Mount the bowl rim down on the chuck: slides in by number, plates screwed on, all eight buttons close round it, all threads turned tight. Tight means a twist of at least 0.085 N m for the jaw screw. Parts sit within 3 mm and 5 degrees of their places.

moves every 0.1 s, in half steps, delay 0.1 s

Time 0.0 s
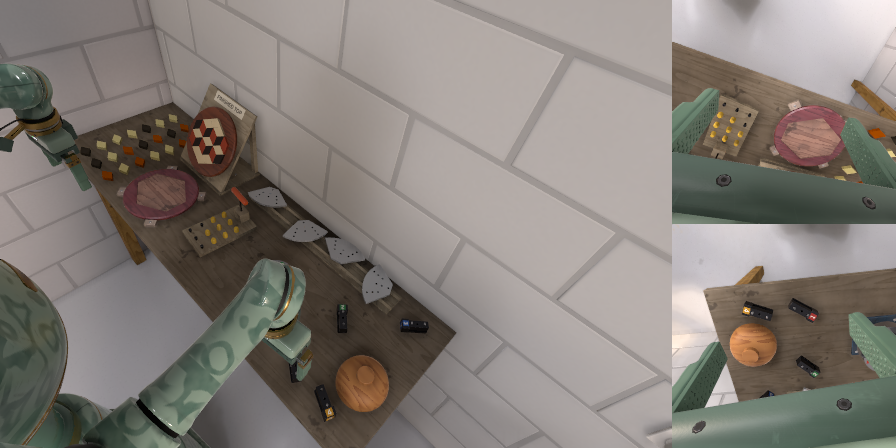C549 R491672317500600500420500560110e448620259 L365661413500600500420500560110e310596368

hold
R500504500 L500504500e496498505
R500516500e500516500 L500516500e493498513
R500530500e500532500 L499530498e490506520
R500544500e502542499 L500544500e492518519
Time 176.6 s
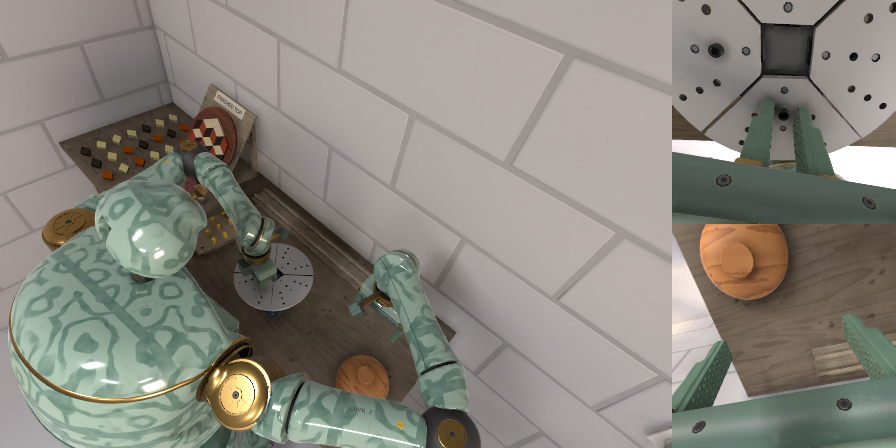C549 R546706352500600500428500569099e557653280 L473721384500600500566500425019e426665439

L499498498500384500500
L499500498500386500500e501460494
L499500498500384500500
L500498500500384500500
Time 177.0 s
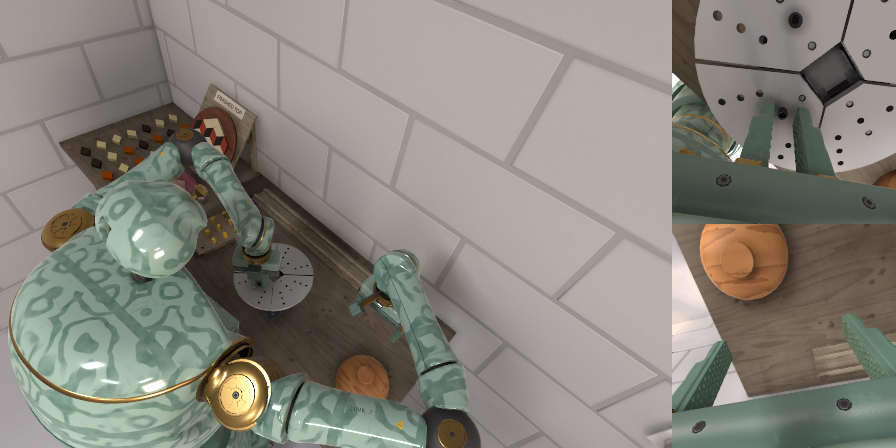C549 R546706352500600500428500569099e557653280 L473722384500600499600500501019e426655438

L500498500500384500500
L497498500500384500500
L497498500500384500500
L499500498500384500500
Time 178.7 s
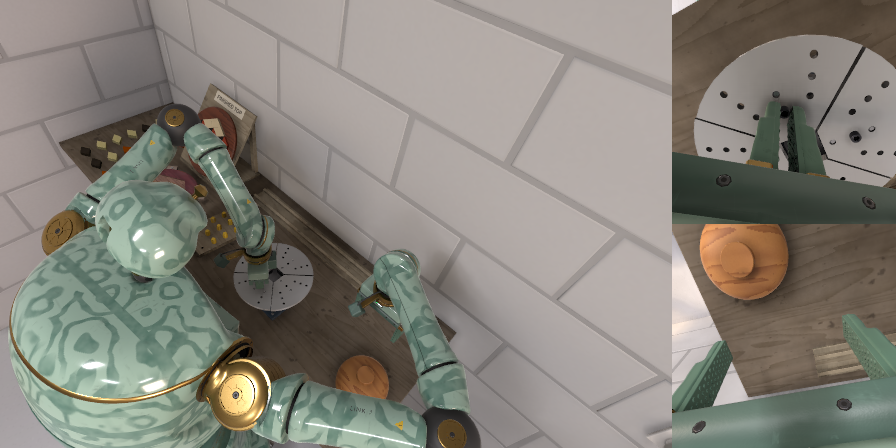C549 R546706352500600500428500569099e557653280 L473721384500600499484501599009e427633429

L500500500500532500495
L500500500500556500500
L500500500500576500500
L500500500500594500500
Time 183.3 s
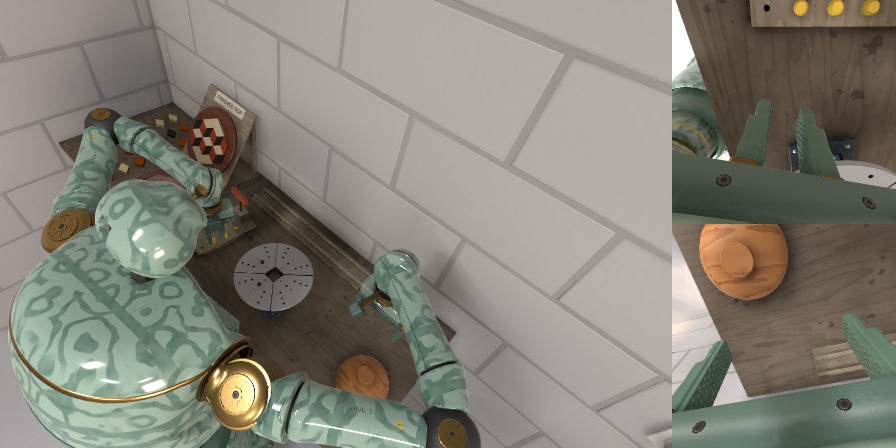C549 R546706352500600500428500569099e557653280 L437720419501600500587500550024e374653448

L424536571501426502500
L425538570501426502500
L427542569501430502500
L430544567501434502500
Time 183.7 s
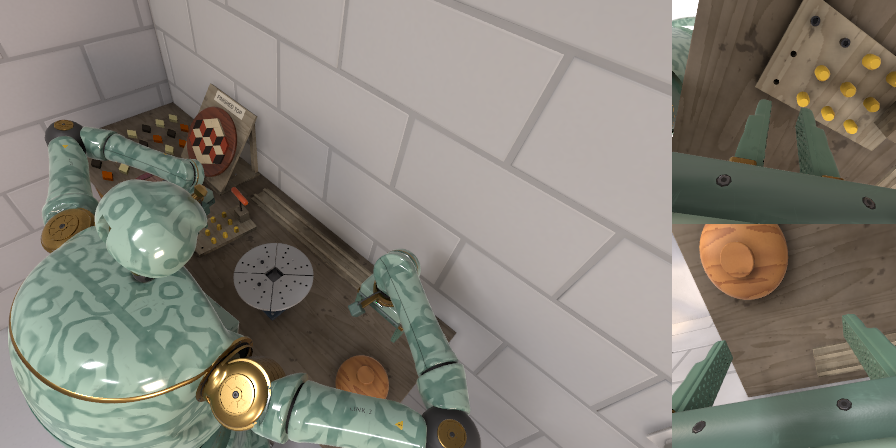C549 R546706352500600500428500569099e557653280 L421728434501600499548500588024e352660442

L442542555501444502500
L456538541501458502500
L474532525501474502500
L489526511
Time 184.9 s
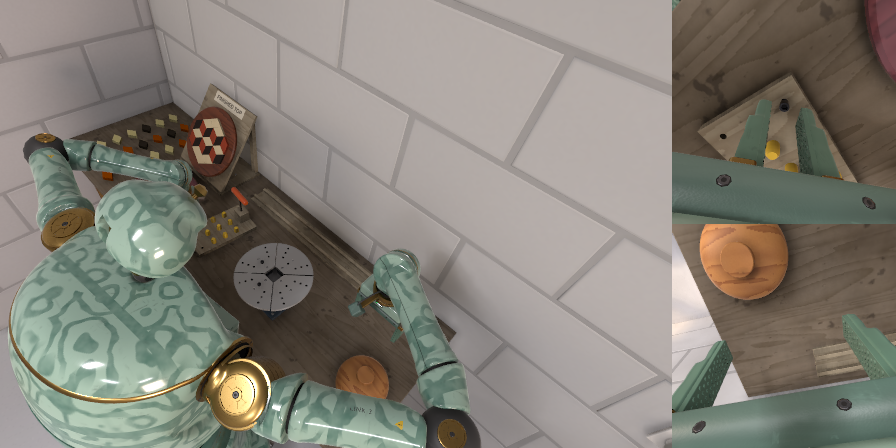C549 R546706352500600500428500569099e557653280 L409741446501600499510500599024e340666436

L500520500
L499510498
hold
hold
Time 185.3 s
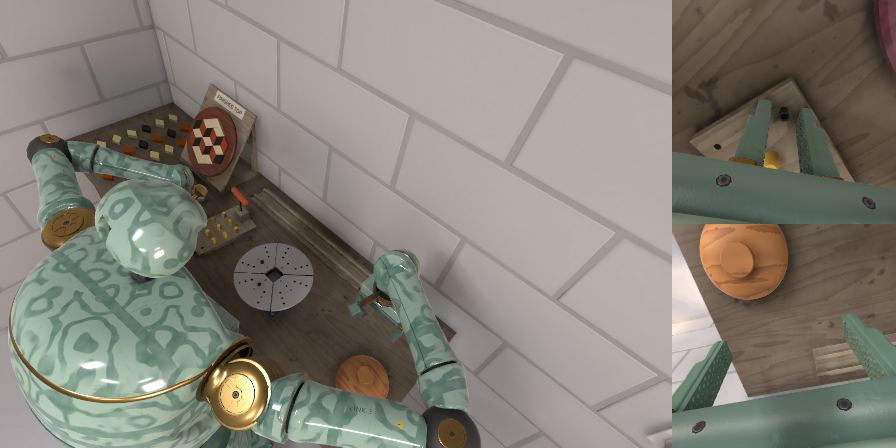C549 R546706352500600500428500569099e557653280 L409745446500600500510500599024e341667436

L500500500500500500476
hold
hold
hold
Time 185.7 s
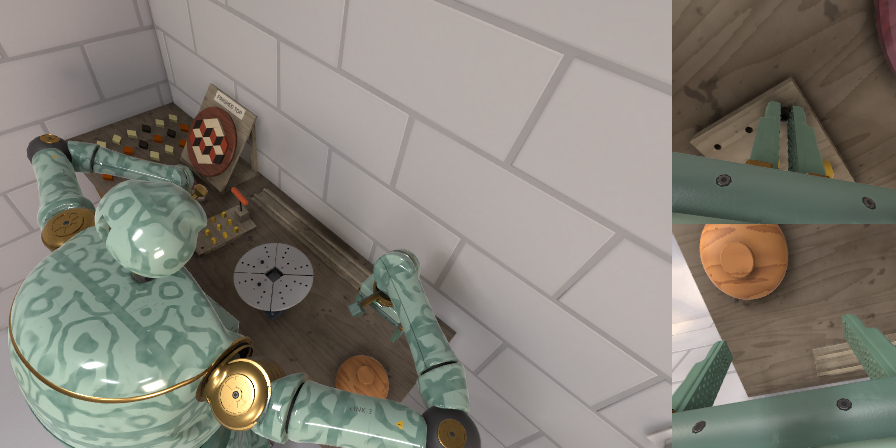C549 R546706352500600500428500569099e557653280 L409745446500600499510500599009e341667436

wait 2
L500482500
L503464498500498500500
L517446489500490500500
L535436480500478500500
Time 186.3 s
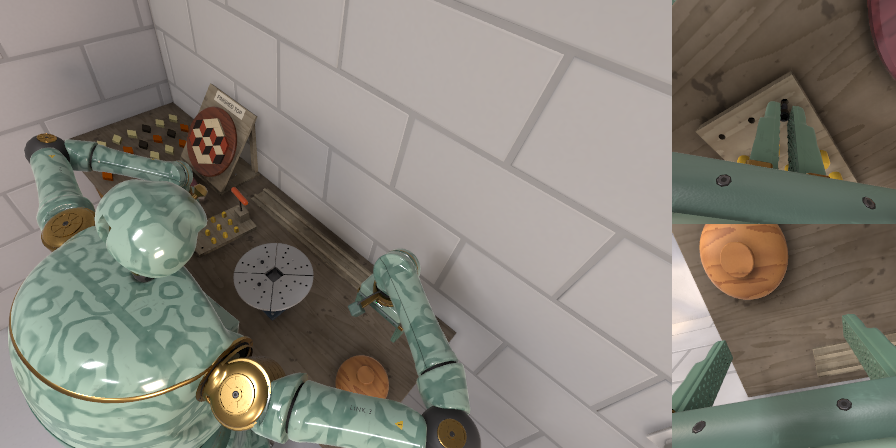C549 R546706352500600500428500569099e557653280 L410740445501600500509500600009e340667436

L560438469500466500500
L580444456500454500500e579456540
L591452450500448500500
L592458449500446500500
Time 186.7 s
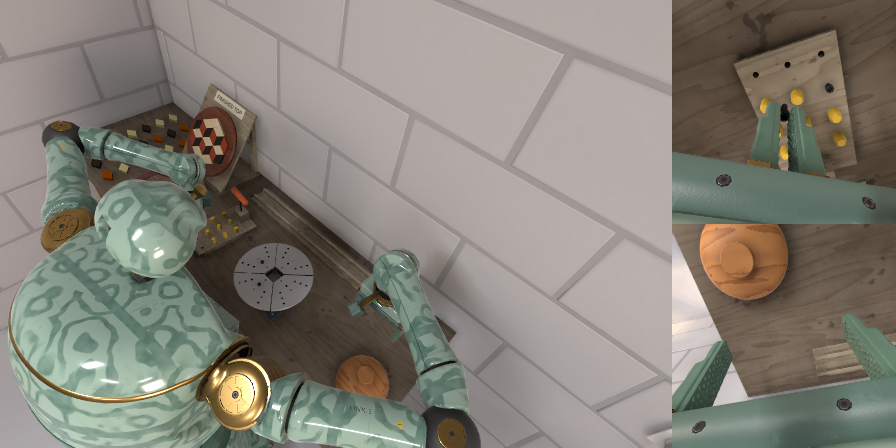C549 R546706352500600500428500569099e557653280 L424727438500600500480500598009e350660442

L594462448500446500500
L597466448499444498500
L597468448499444498500
L598466447499444498500
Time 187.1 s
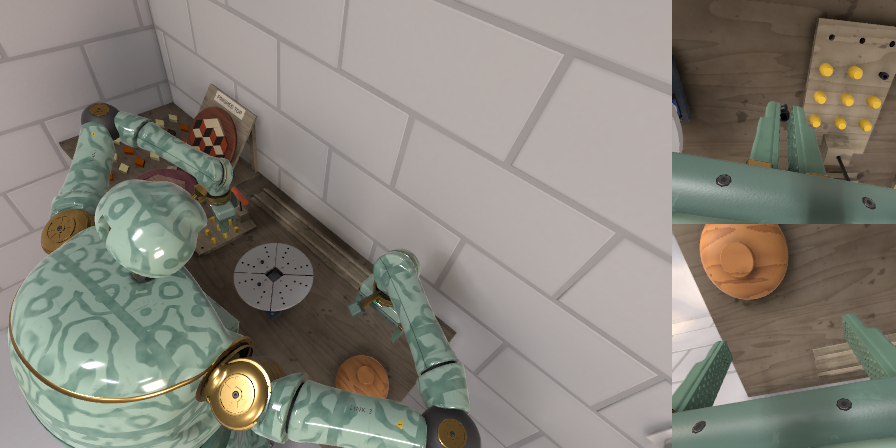C549 R546706352500600500428500569099e557653280 L444719427500600500443500582009e374649447

L598466447499442498500
L598468447500442497500
L597470448500444497500
L598474447500444497500
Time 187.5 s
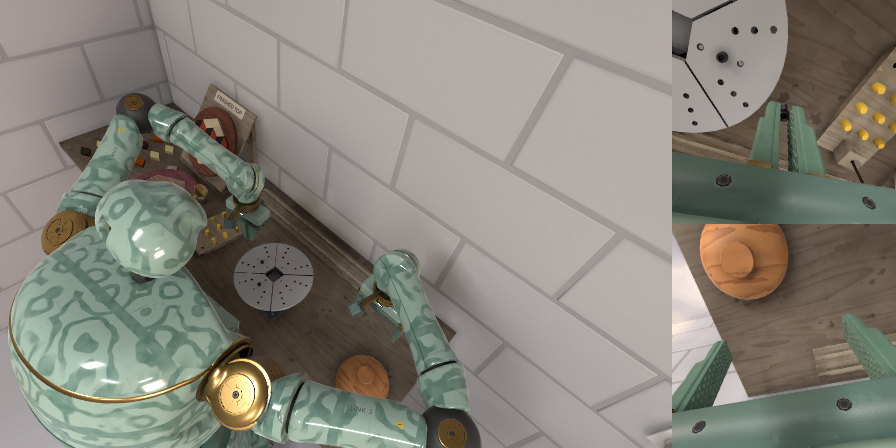C549 R546706352500600500428500569099e557653280 L465712415499600500414499551009e399637443

L598482447499444498500
L592492452499448498500
L575510463500458497500
L552526475500470497500
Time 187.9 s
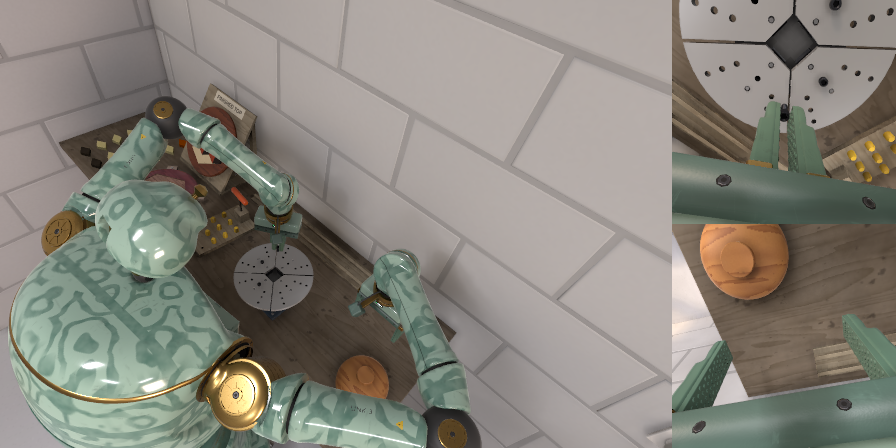C549 R546706352500600500428500569099e557653280 L485709404499600499401499514009e421631432

L526530488500484497500
L508524497
L500512500
L500504500499500498500
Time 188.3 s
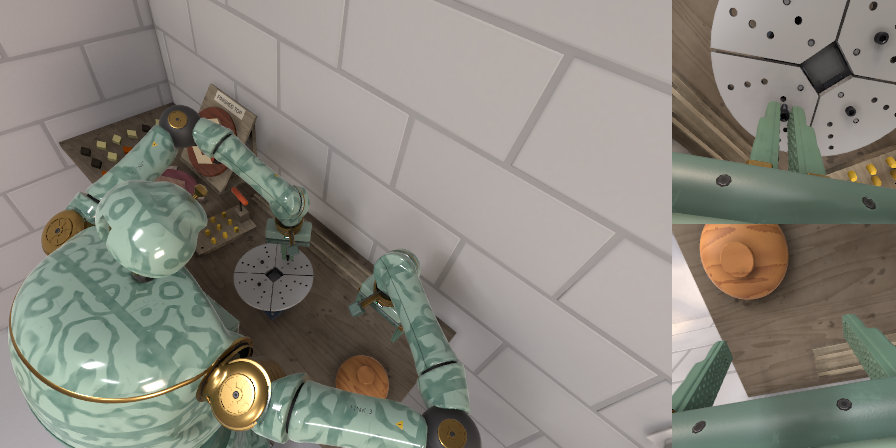C549 R546706352500600500428500569099e557653280 L490715402499600500400499504009e429633428

hold
hold
L500506500
L502514499
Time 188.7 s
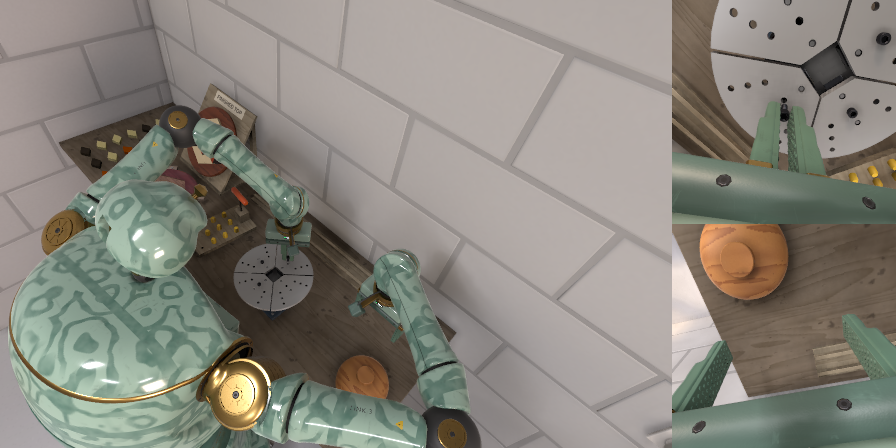C549 R546706352500600500428500569099e557653280 L490715402500600499400500504009e429633428

L500514497
L499512498
L499510498
L500508500
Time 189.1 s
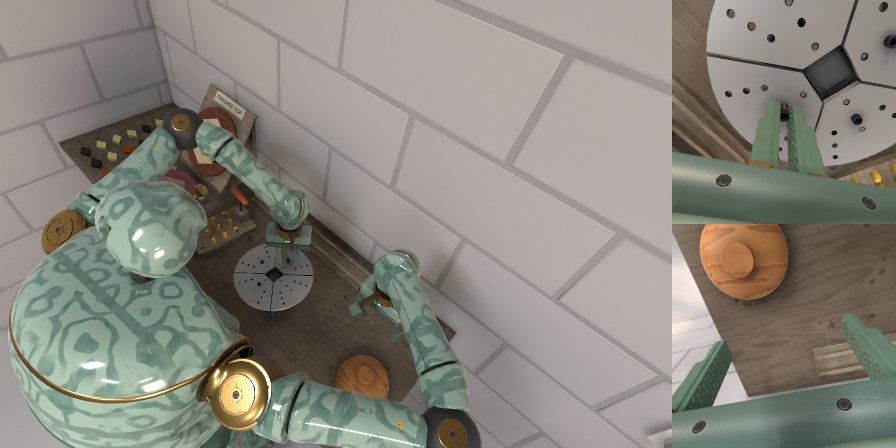C549 R546706352500600500428500569099e557653280 L491719402500600499400500504009e429635429

L500504500
hold
hold
L497504500
L497508500
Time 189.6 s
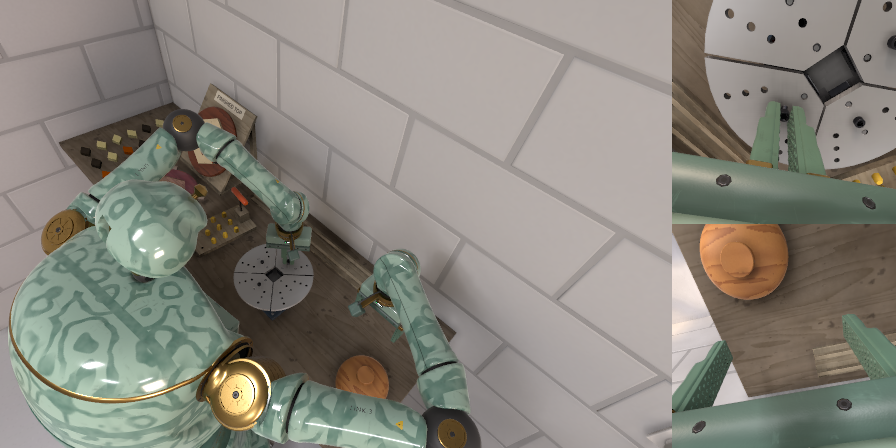C549 R546706352500600500428500569099e557653280 L491719402500600499400500504009e430636429

L498508501
L500508500500502500500
L500504500500514500500
L499500498500530500500
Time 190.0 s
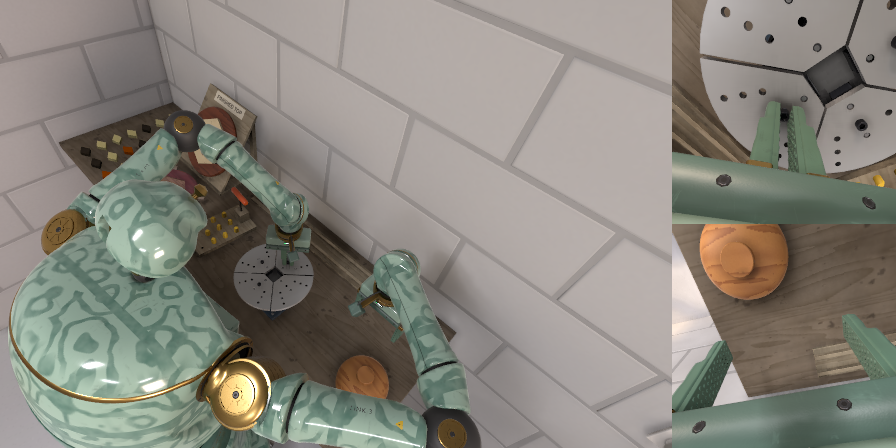C549 R546706352500600500428500569099e557653280 L490721402500600499400500504009e430637429

L499500498500554500500
L499500498500574500500
L499500498500592500500
L500500500498602501500
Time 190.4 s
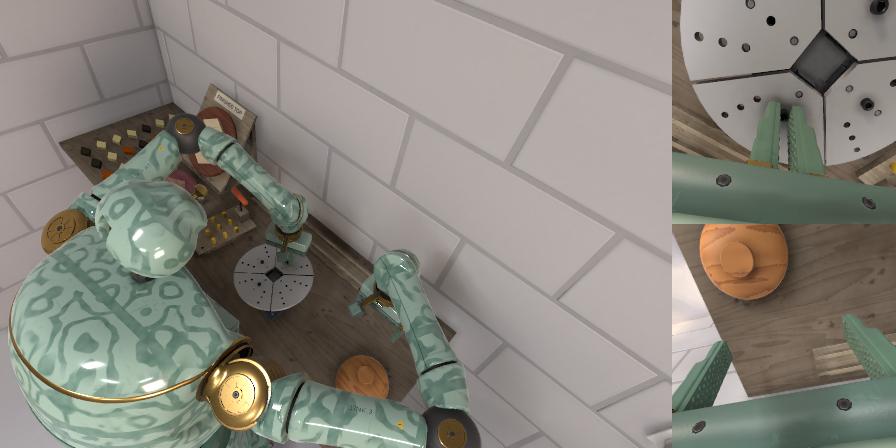C549 R546706352500600500428500569099e557653280 L490721402500600500409500541009e429641432

L502500499498606501500
L500500497500608500500
L500500497500608500500
L499500498500608500500
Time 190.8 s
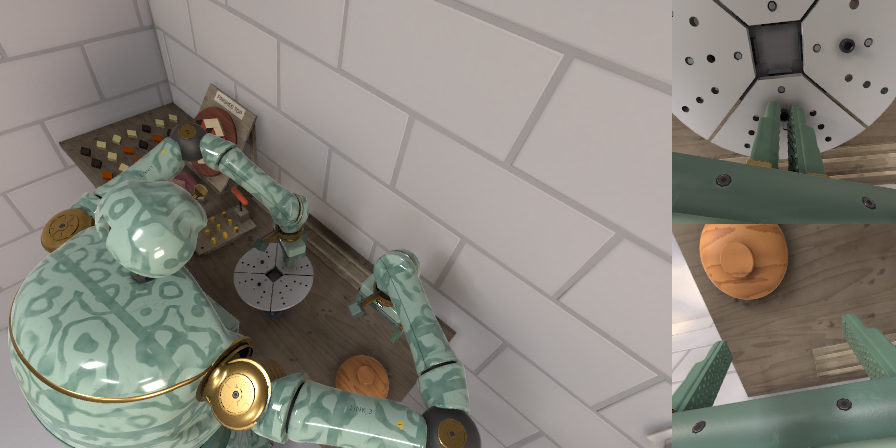C549 R546706352500600500428500569099e557653280 L490721402500600500465500593009e428650435

L499500498499608498500
L499500498499608498500
L502500499500608500500
L500500497501606502500
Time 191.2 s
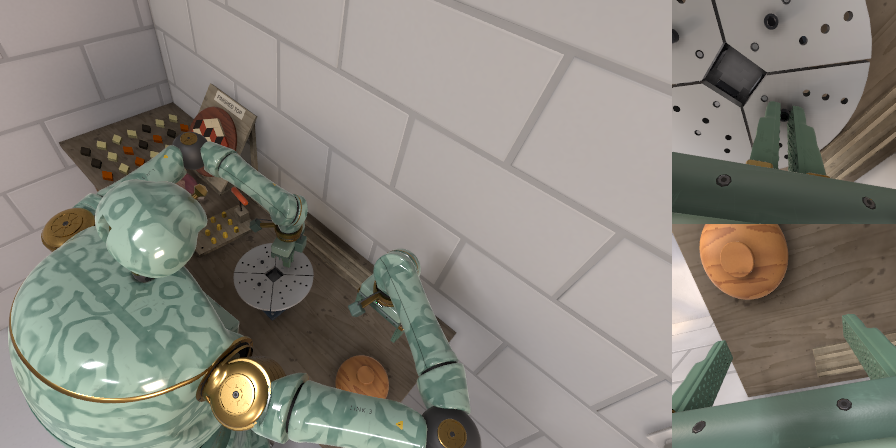C549 R546706352500600500428500569099e557653280 L490721402501600500543500590009e427658438

L500500497500608500500
L500500497498608501500
L500500497498608501500
L500500497500608500500e499546498
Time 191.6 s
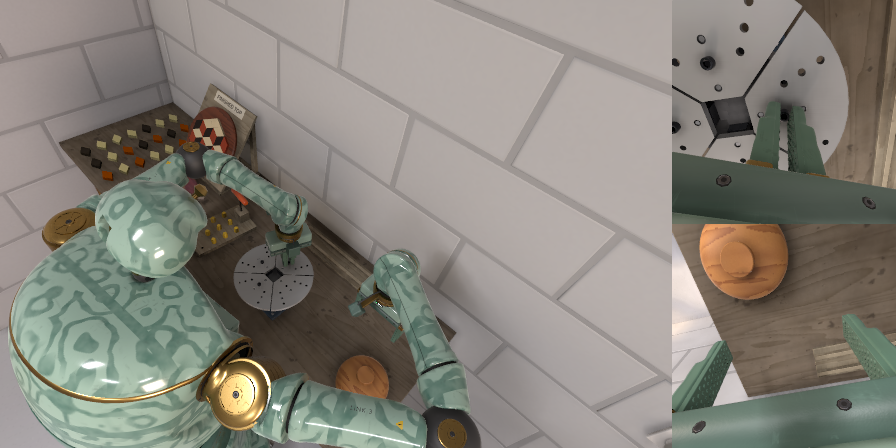C549 R546706352500600500428500569099e557653280 L490721402500600500595500531009e428666438

L500500497499608498500
L500500497499606498500
L500500497500608500500
L500500497500608500500e504542492
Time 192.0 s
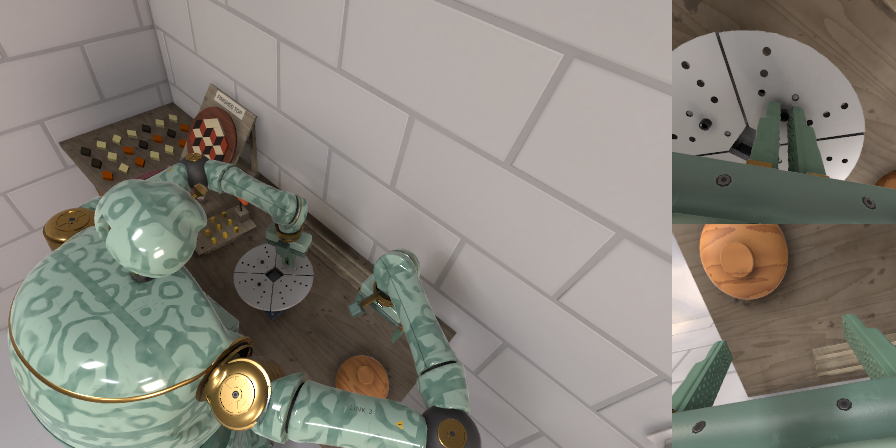C549 R546706352500600500428500569099e557653280 L490721402500600499588500453009e428675437

L500500497500608500500
L500500497499608498500
L500500497499608498500e502542486
L500500497500608500500
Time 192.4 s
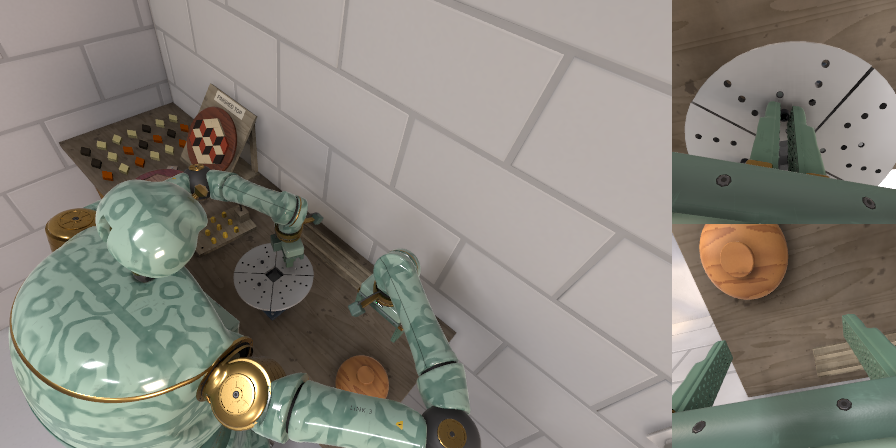C549 R546706352500600500428500569099e557653280 L490721403500600500527500404009e428683436

L500500497500608500500e504524489
L502500499500604500500e500508497
L502500499500584500500
L502500499500558500500
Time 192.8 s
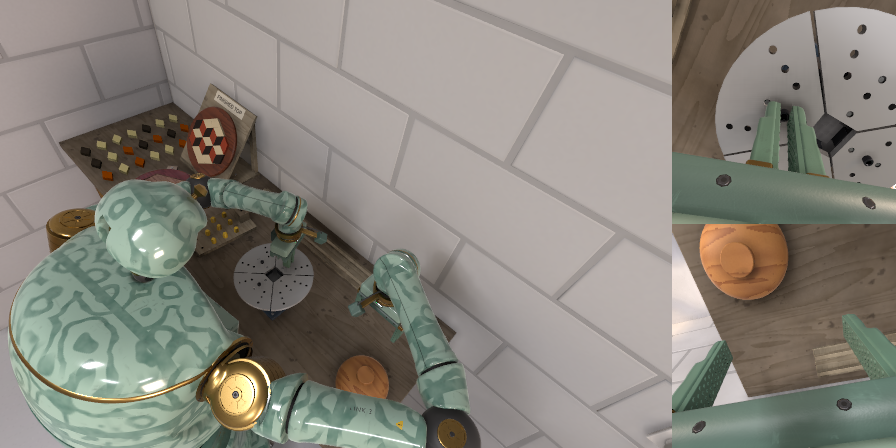C549 R546706352500600500428500569099e557653280 L490721403501600500449500414009e429688434

L500500497500532500500
hold
hold
L500496497499484498510
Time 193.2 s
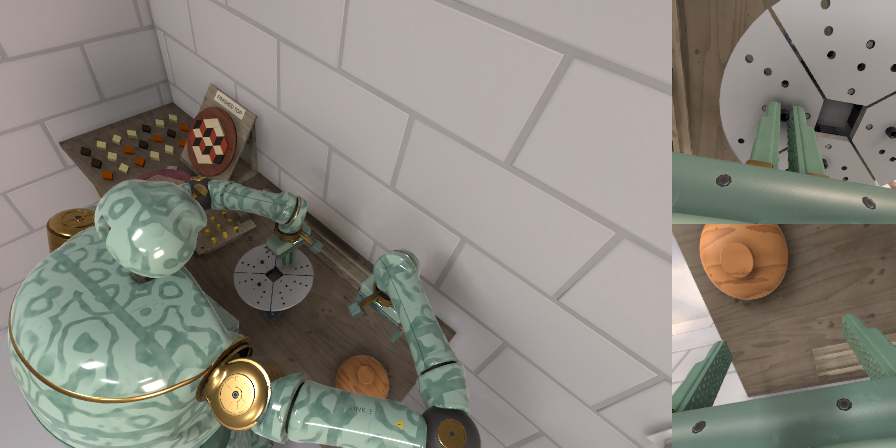C549 R546706352500600500428500569099e557653280 L490721403500600500427500431009e429690433

L500494497500466500500
L499494498500442500500
L497498500500420500500
L498498501499402498500
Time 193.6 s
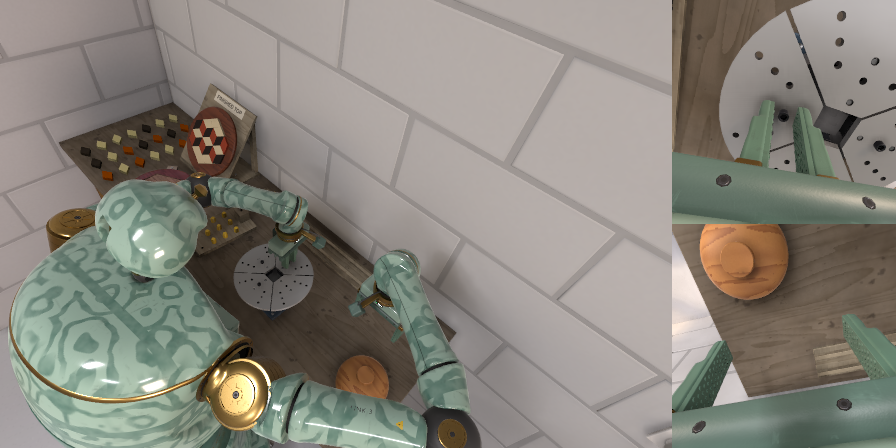C549 R546706352500600500428500569099e557653280 L491721402500600500446500416019e429686434

L500498500499390498500e497464512
L499498498500386500500
L499498498500386500500
L500498500500386500500
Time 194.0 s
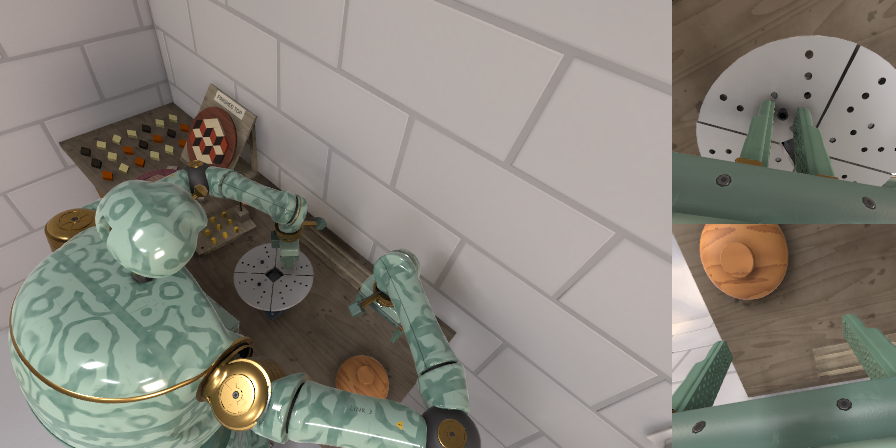C549 R546706352500600500428500569099e557653280 L491721402500600499522499402019e428678437

L500500500500384500500e498462504
L500500500500384500500
L497498500500386500500
L497498500500386500500
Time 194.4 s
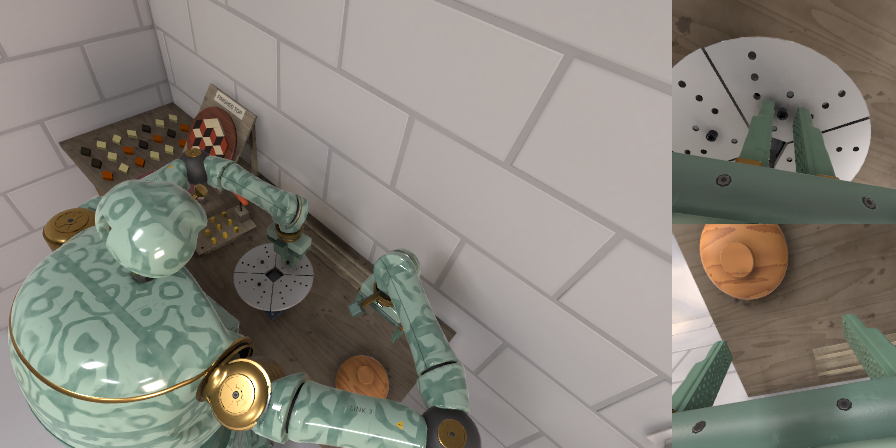C549 R546706352500600500428500569099e557653280 L491721402500600500588500453019e428669438

L500498500500386500500
L500498500500384500500
L499498498500384500500
L499498498500386500500
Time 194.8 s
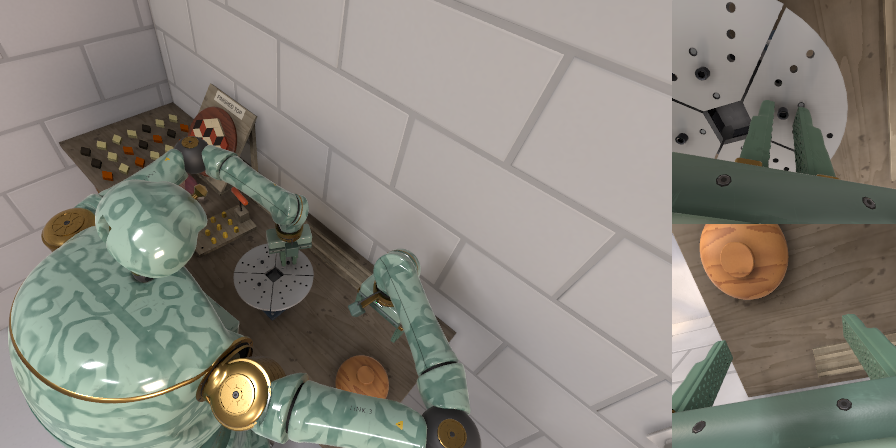C549 R546706352500600500428500569099e557653280 L491721402500600500593500537019e428659438

L499500498500386500500
L497500500500384500500
L497498500500384500500
L500498500500386500500
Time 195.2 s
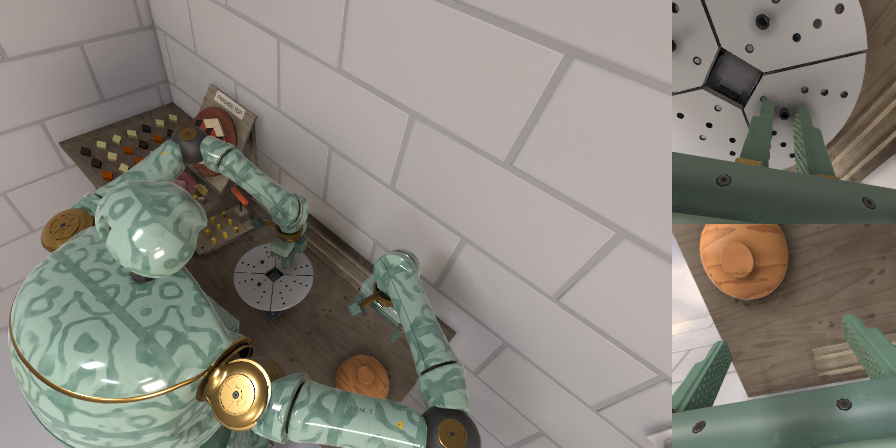C549 R546706352500600500428500569099e557653280 L490721402500600499532501595019e428650435

L500498500500386500500
L500498500500384500500
L499498498502384499500
L497498500502386499500
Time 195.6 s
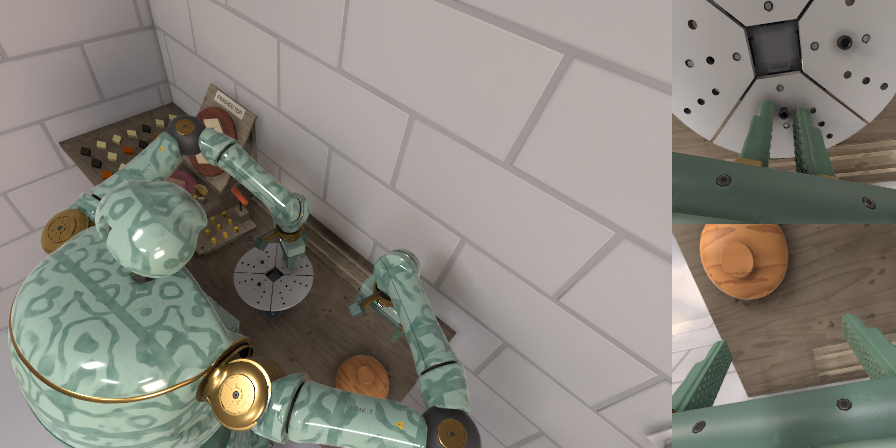C549 R546706352500600500428500569099e557653280 L491721402500600499449501586019e430641431

L497498500500390500500
L500500500500410500500
L500500500500438500490
L500498500500482500500
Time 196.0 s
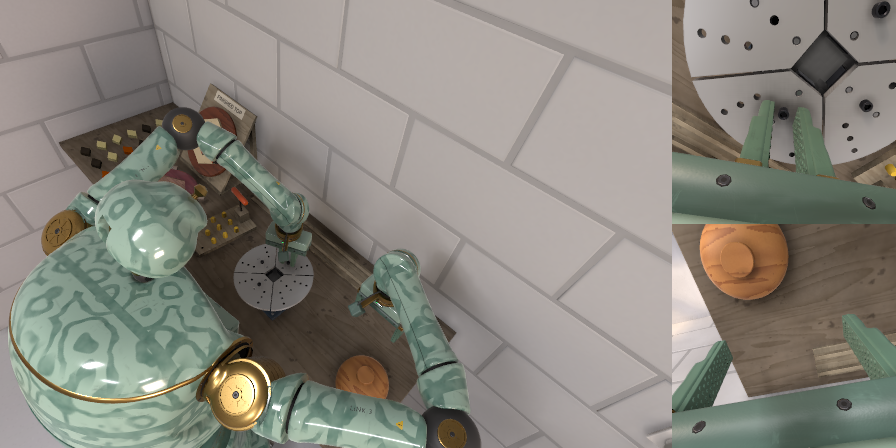C549 R546706352500600500428500569099e557653280 L490721402500600499403500524019e431632425

L499498498500520500491
L499498498499552498500
L499498498500576500500
L499498498500592500500
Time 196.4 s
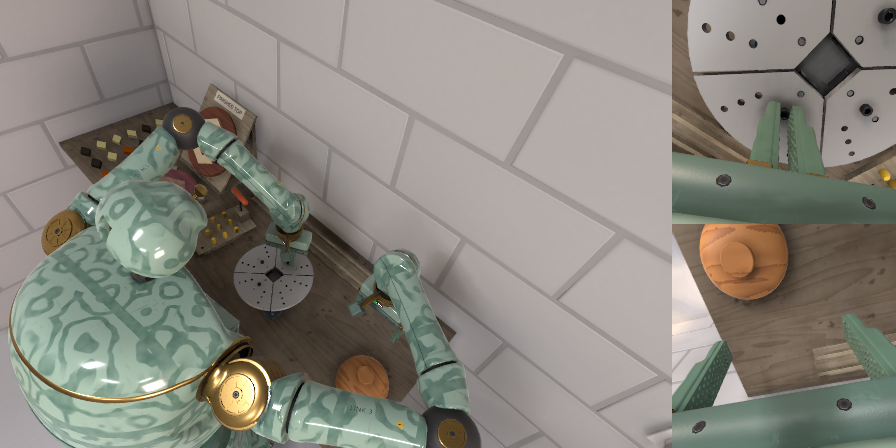C549 R546706352500600500428500569099e557653280 L490721402500600499405500531009e431633426

L499498498500604500500
L499498498498608501500
L499500498498608501500
L500500497500608500500
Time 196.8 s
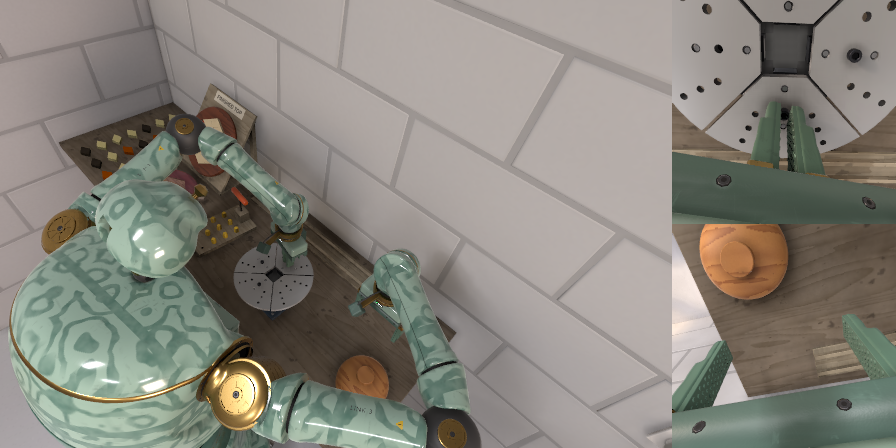C549 R546706352500600500428500569099e557653280 L490721402500600499452500588008e429642432

L500500497500608500500
L499500498500608500500
L499500498499608498500
L499500498499608498500
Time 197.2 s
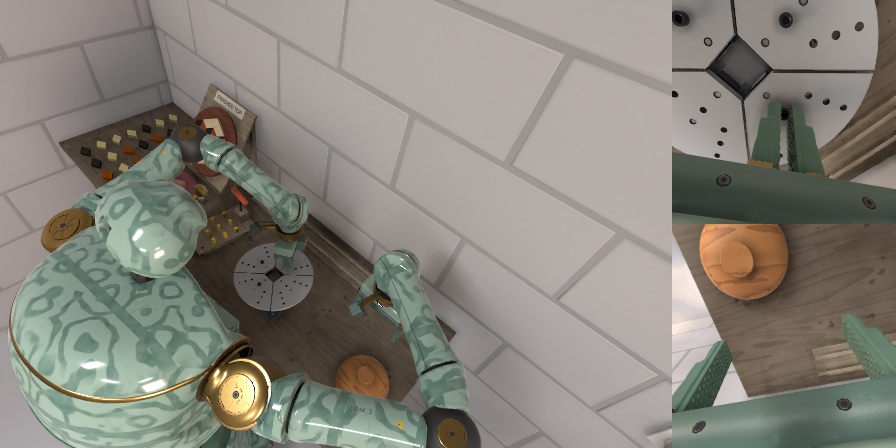C549 R546706352500600500428500569099e557653280 L490721402500600500531500595008e428651436

L502498499500608500500
L500498497500608500500
L500498497500610500500
L500500497500608500500
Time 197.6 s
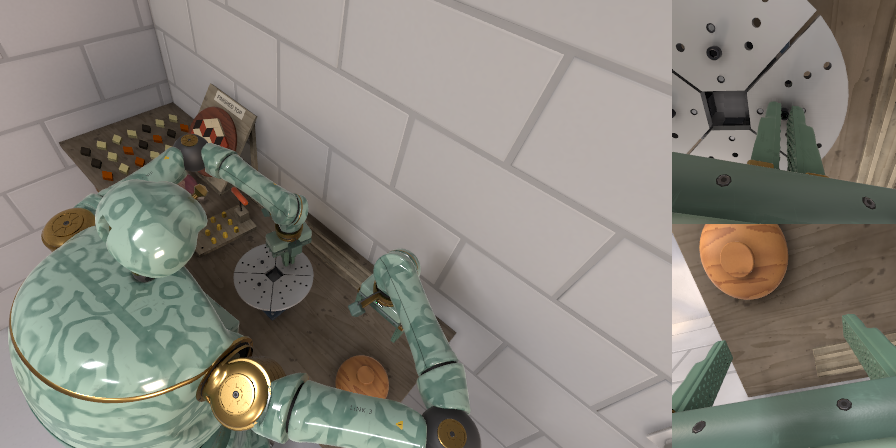C549 R546706352500600500428500569099e557653280 L490721402500600499590500543008e428660438

L500498497500608500500
L500498497500608500500
L499498498500608500500
L499498498499608498500
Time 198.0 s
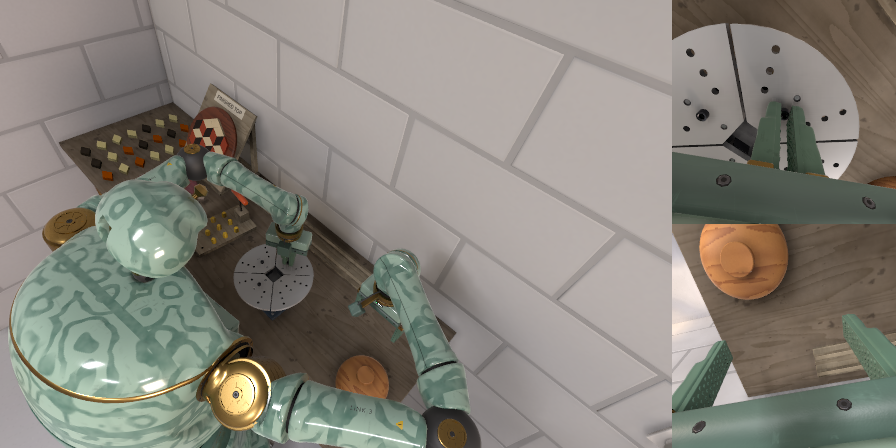C549 R546706352500600500428500569099e557653280 L491721402500600500593500464008e428668438

L500498497499610498500e501546494
L500498497500608500500
L500498497500608500500
L500498497500610500500
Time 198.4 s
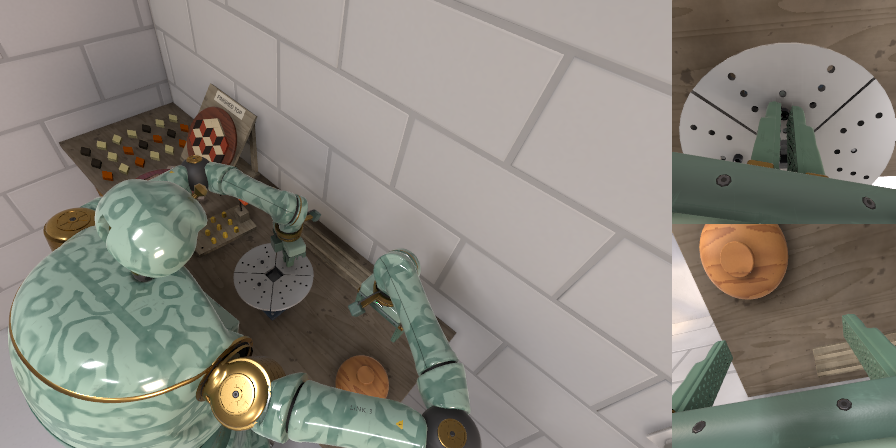C549 R546706352500600500428500569099e557653280 L491721403500600500538500407008e428677437

L499498498500608500500e504542489
L499498498499608498500
L500498497500608500500
L500498497500610500500
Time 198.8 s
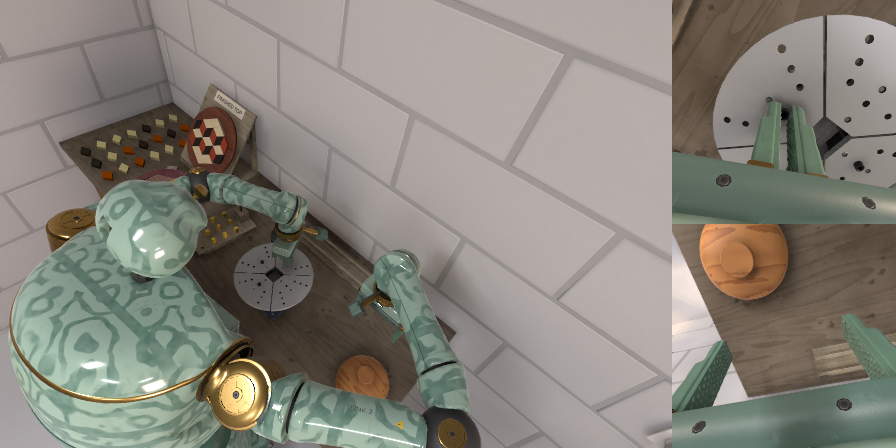C549 R546706352500600500428500569099e557653280 L490721403501600500459500409008e428685435

L500498497500606500500e505536481
L500498497500584500500
L500498497500560500500
L500498497500532500500
